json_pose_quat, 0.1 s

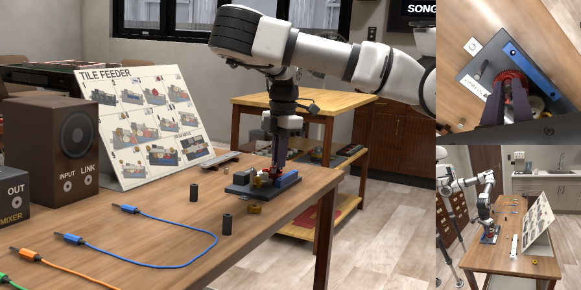R 581 -265 57, 0 1 -100, -78 63 0, 12. Base. Camera 275 961 373, 35 -91 -22, -93 -37 5
{"arm": {"position": [0.581, -0.265, 0.057], "rotation": [0.002, -0.431, 0.902, 0.002], "gripper": 0.012}, "base": [0.000, 0.000, 0.000]}

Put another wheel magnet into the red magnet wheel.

{"arm": {"position": [0.581, -0.266, 0.052], "gripper": 0.000}}
